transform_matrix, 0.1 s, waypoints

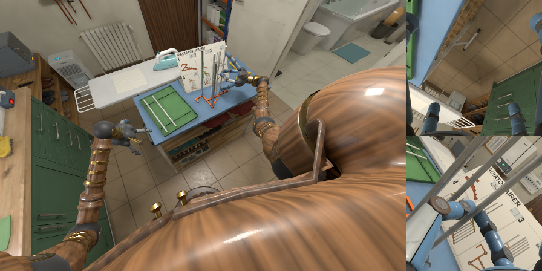R 812 -507 213, 68 73 0, 73 -68 0, 2, tips 0 -11 177, 140 0 162, 0 11 177, -140 0 162. L 641 209 100, 38 -7 -92, -92 2 -38, 195, tips 0 110 179, 110 0 179, 0 -110 179, -110 0 179. Base. Camera 96 -29 855, 43 -20 -88, -42 -91 0
right matrix: 0.000 0.733 0.681 0.812 -0.002 -0.681 0.733 -0.507 1.000 -0.001 0.001 0.213; gripper: 0.002; thumb: 0.000 -0.011 0.177; index: 0.140 0.000 0.162; middle: 0.000 0.011 0.177; ring: -0.140 0.000 0.162
left matrix: -0.046 -0.924 0.381 0.641 -0.997 0.022 -0.068 0.209 0.054 -0.383 -0.922 0.100; gripper: 0.195; thumb: 0.000 0.110 0.179; index: 0.110 0.000 0.179; middle: 0.000 -0.110 0.179; ring: -0.110 0.000 0.179
base: 0.000 0.000 0.000

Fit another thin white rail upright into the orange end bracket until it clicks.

right matrix: 0.003 0.733 0.681 0.811 0.008 -0.681 0.732 -0.507 1.000 0.003 -0.008 0.206; gripper: 0.000; thumb: 0.000 0.020 0.153; index: 0.133 0.000 0.168; middle: 0.001 -0.033 0.137; ring: -0.133 0.000 0.168
left matrix: -0.047 -0.924 0.378 0.641 -0.997 0.023 -0.068 0.210 0.054 -0.381 -0.923 0.100
